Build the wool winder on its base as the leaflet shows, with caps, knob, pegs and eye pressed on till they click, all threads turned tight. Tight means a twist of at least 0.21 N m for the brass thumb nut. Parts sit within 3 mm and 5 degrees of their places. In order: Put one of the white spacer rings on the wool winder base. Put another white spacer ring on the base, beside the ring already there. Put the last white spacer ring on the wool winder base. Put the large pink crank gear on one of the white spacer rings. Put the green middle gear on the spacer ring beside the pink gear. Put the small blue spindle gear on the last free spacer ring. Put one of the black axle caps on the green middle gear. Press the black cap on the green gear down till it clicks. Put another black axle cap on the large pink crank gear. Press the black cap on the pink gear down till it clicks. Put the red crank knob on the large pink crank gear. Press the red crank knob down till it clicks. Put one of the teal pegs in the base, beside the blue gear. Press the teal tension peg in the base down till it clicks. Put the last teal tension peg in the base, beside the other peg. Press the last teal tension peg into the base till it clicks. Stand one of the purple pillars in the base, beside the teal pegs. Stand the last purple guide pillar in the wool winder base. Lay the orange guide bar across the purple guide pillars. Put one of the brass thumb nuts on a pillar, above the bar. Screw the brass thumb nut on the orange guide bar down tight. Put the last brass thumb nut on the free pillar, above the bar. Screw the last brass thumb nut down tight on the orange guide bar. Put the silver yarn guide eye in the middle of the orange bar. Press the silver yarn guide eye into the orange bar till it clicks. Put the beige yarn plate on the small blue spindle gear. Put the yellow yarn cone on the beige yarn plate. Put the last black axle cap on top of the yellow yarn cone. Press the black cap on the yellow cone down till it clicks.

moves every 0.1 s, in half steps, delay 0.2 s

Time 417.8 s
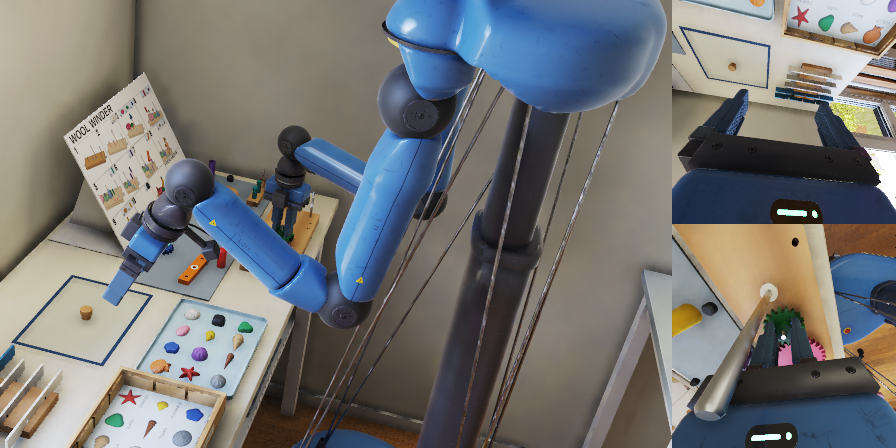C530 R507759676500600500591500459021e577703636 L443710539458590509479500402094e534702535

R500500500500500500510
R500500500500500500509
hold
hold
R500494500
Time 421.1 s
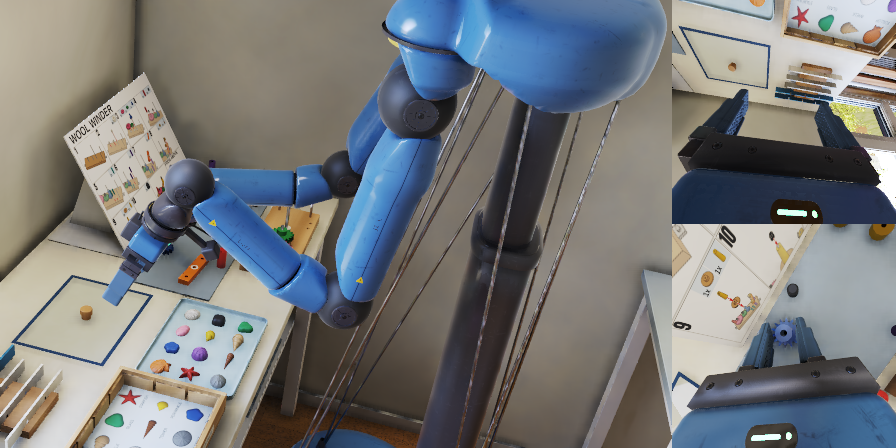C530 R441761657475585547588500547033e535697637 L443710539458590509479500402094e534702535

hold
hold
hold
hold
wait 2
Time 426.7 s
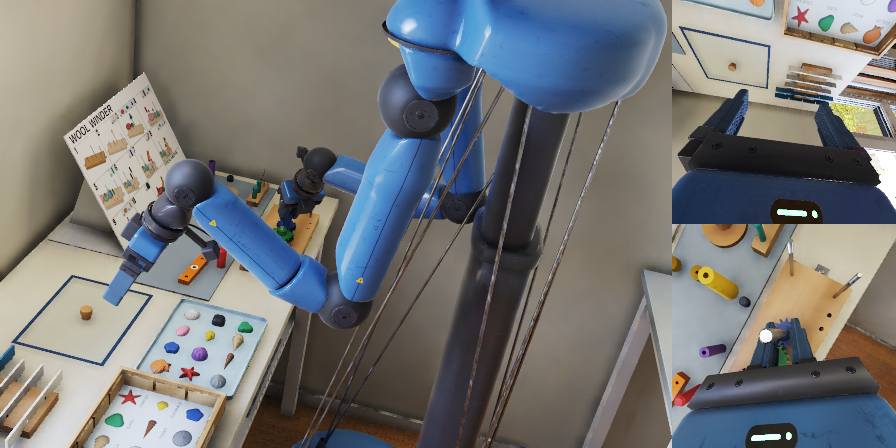C530 R509754689477585548590500544021e596698629 L443710539458590509479500402094e534702535

R500500500500500500509
hold
hold
R505488491
R513470477
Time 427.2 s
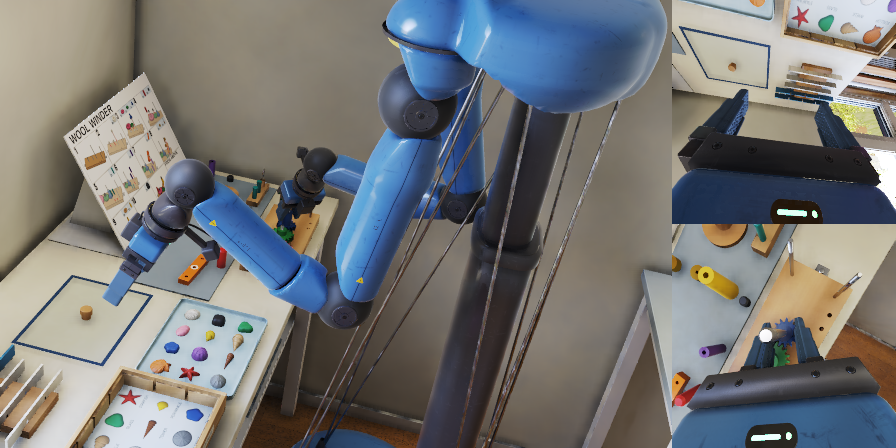C530 R509754689477585548590500544030e596698629 L443710539458590509479500402094e534702535

R516458465
R511454461
R487468458496504499500
R449490455491510497500
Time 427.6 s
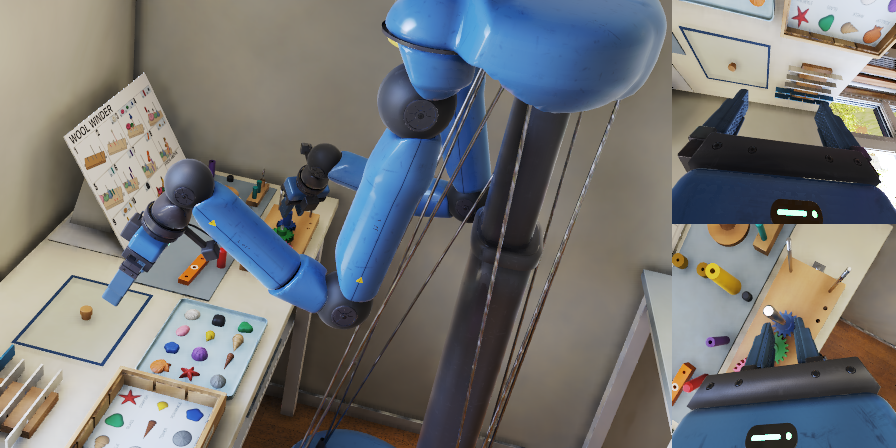C530 R511749684477585548590500544030e600697630 L443710539458590509479500402094e534702535

R421506456486516495500
R409514460483522492500
R408516467480524492500
R408516472479526494500
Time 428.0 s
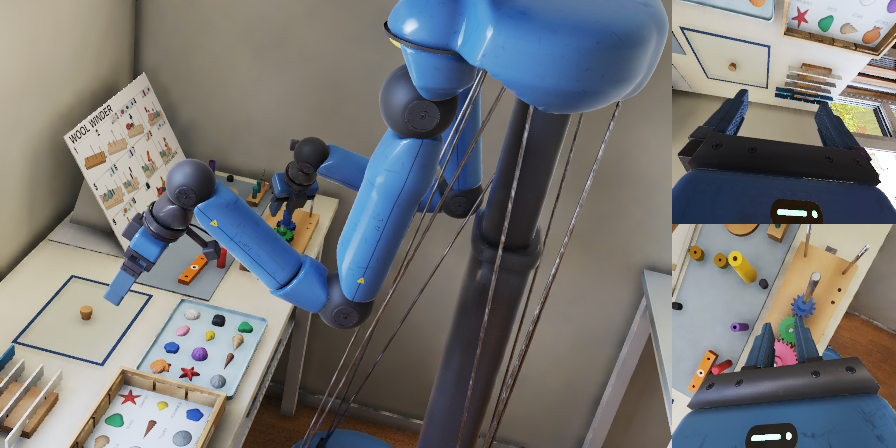C530 R502745675482588544593500538030e592700638 L443710539458590509479500402094e534702535

R409518478477528495500
R409518484476530497500
R408520491474530498500
R405520497473528500500
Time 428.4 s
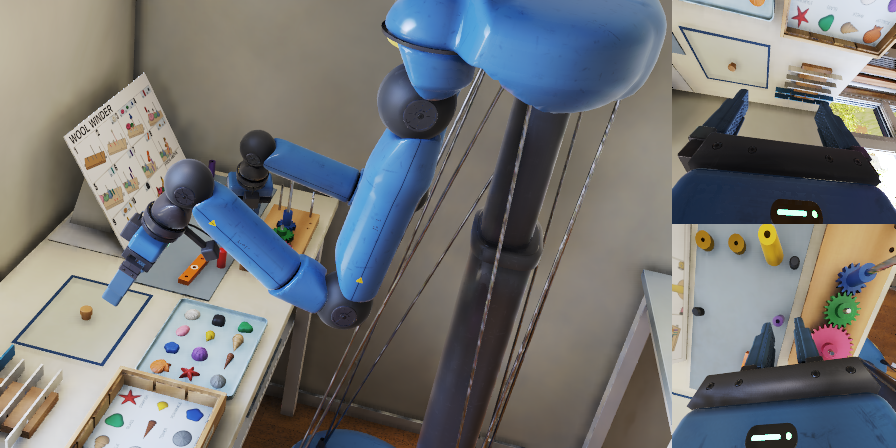C530 R482749668494594532598500518030e564703641 L443710539458590509479500402094e534702535

R405520502475528501500
R407520506477526501500
R409522513480522504500
R409524522483520503500
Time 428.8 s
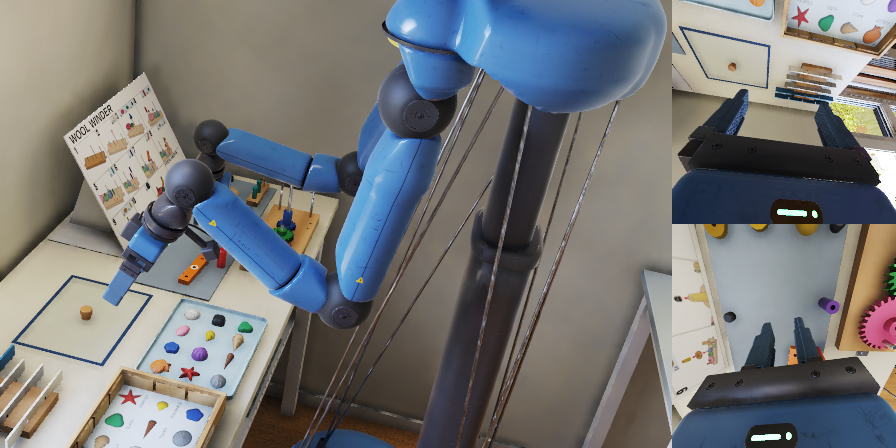C530 R461754667501599514600500496030e539698646 L443710539458590509479500402094e534702535

R427528523489514503500
R452532516494508503500
R478528509
R493512505499500501500
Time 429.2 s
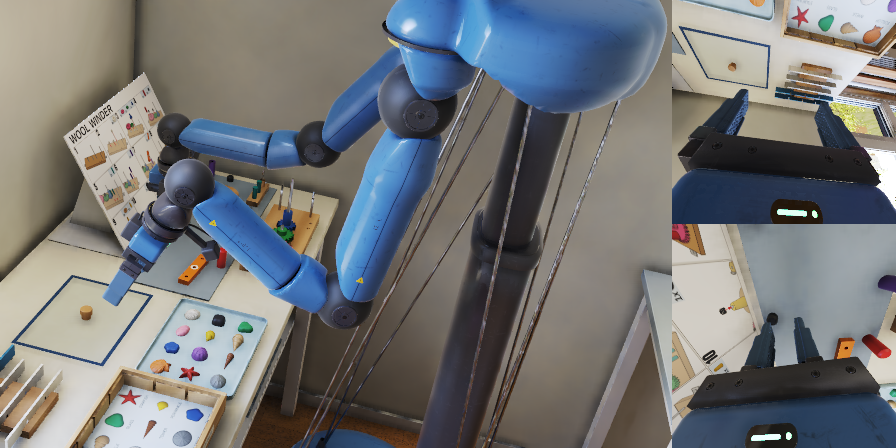C530 R442760671501600501598499481030e518687653 L443710539458590509479500402094e534702535

hold
hold
hold
R501512499
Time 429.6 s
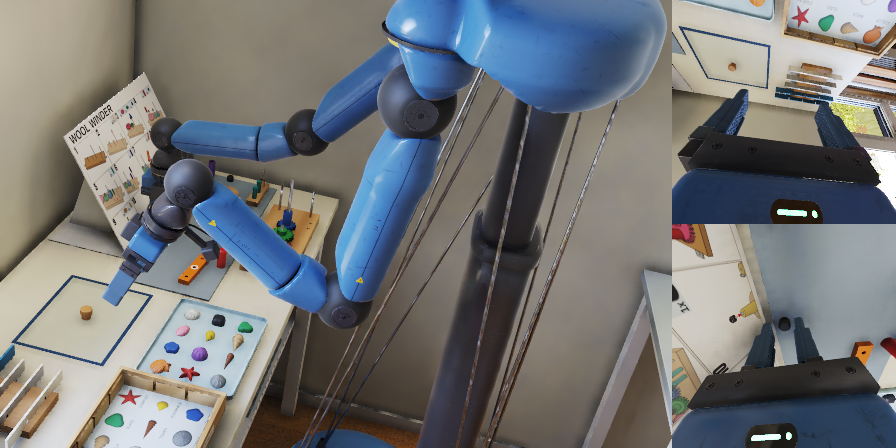C530 R439763673500600500598500479030e514684654 L443710539458590509479500402094e534702535

R501522499
R500520500
R500514500
R500508500
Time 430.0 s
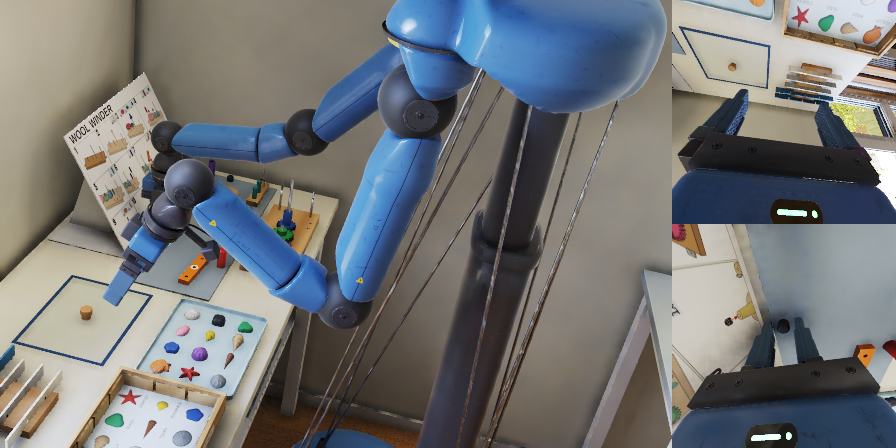C530 R439766672500600500598500480030e513683654 L443710539458590509479500402094e534702535

hold
hold
R500498500500500500470
hold
hold
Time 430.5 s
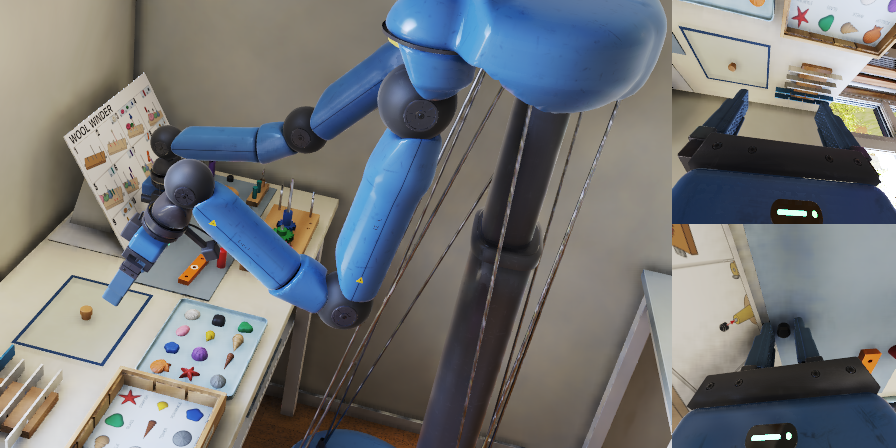C530 R439768672500600500598500480030e512683655 L443710539458590509479500402094e534702535

hold
hold
hold
hold
hold
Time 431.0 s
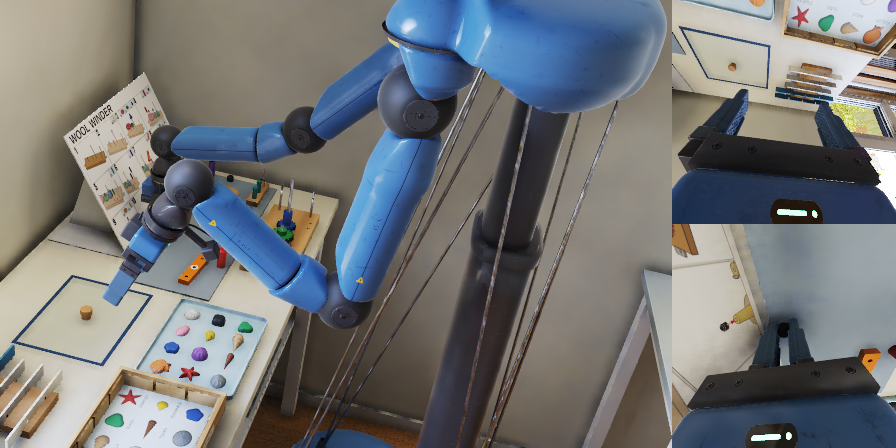C530 R439768672500600500598500480017e512683655 L443710539458590509479500402094e534702535

R508476500500502500500
R521452501500504500500
R552450502500508500500
R578456504500514500500
R592464504500520500500
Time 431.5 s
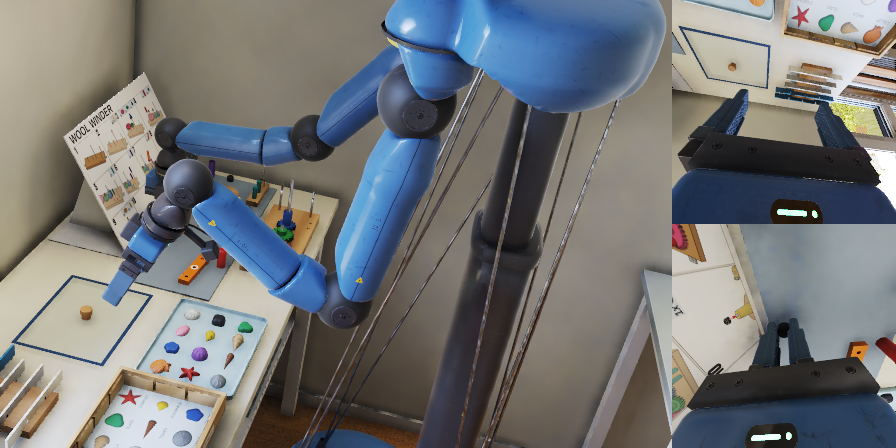C530 R442761673500600500597500477017e517686654 L443711539458591509479500402094e534702535

R596470505499522499500
R596474505499522499500
R596478505500524497500
R596480505501526499500
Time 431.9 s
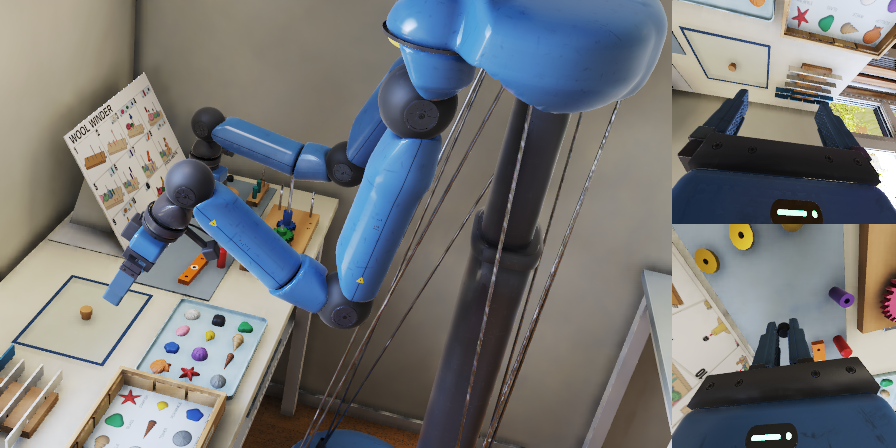C530 R462753673499600500593501464017e537697650 L443710539458590509479500402094e534702535

R598482506501526499500
R599484505499526499500
R599486505499524499500
R599492505501520499500
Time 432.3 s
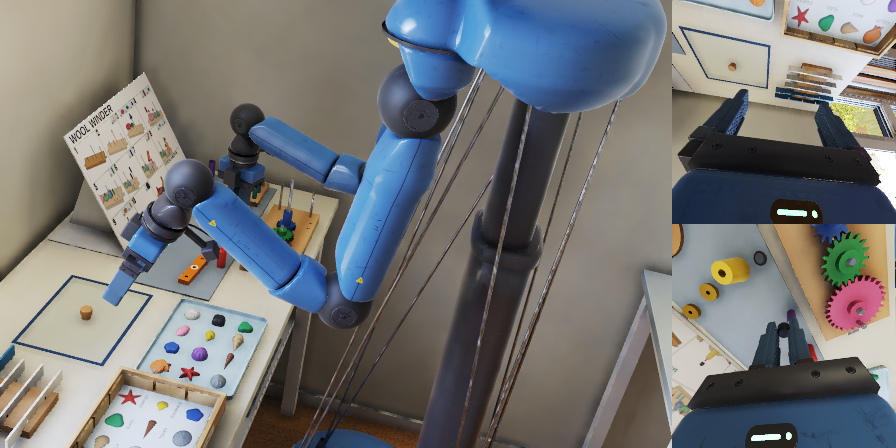C530 R483749675499600500585501447017e555702646 L443710539458590509479500402094e534702535

R594500505501518499500
R571516503499512499500
R544526503499506499500
R520520502
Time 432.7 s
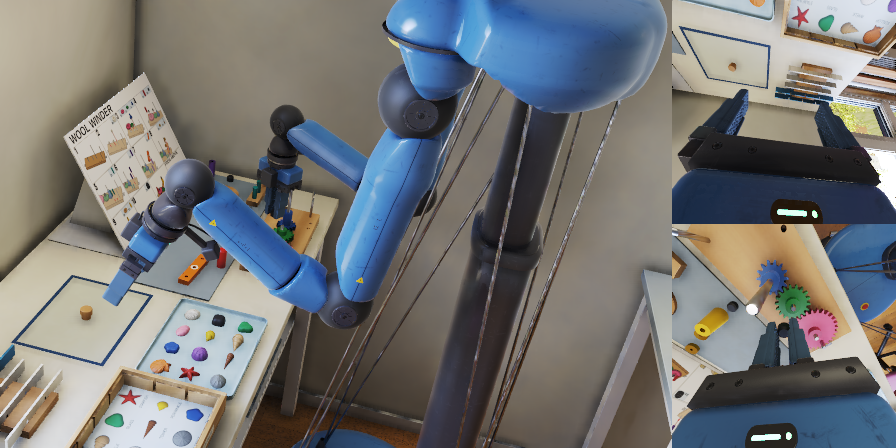C530 R504748676500600500576500435017e572703639 L443710539458590509479500402094e534702535

hold
hold
hold
hold
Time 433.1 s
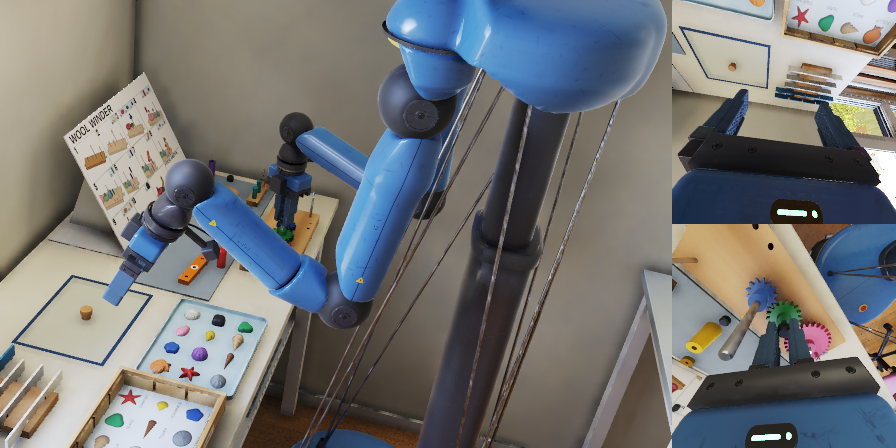C530 R508752676500600500575500433017e576703636 L443710539458590509479500402094e534702535

hold
R501506499
R501512499
R500514500
R500512500
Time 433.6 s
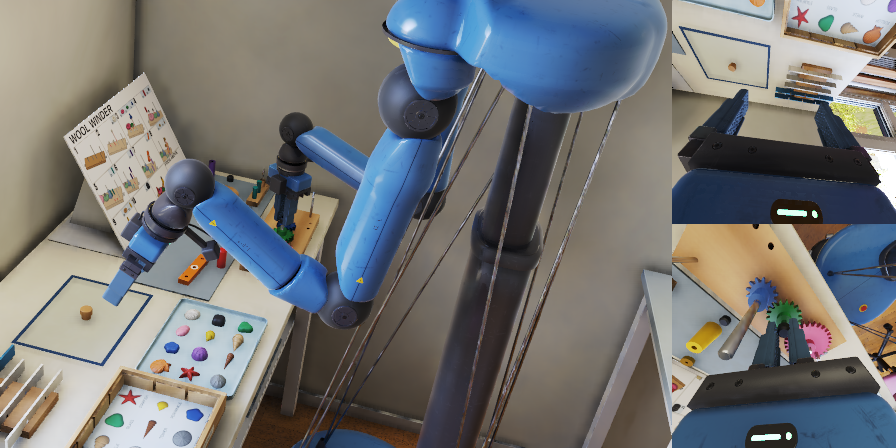C530 R508752676500600500575500433017e576703636 L443710539458590509479500402094e534702535

R500514500
R500514500
R500508500
hold
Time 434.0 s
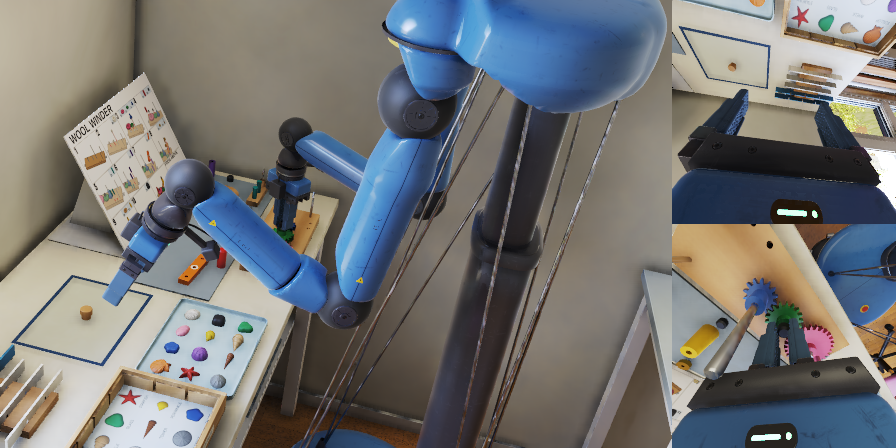C530 R507755676500600500575500433017e577703636 L443710539458590509479500402094e534702535

hold
R501504499500500500510
R501504499500500500509
hold
hold
